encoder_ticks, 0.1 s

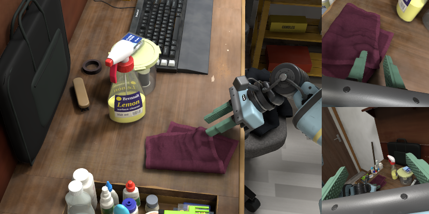R joints 67 38 -22 131 -82 53 -12, 408 -59 506, 16 98 -7, 99 -16 -2, 110. L joints 2 11 -10 121 -38 -72 -118, 376 346 42, 55 54 -64, 69 -72 -2, 32. Torso joints 427. Camera -31 969 852, 47 -52 -71, -74 -67 0
2811,2475,1802,3539,1109,2651,1917,110,2076,2169,1929,3425,1615,1231,709,32,427

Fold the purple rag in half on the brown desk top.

2810,2475,1802,3539,1110,2651,1917,110,2080,2171,1929,3390,1611,1257,729,32,427
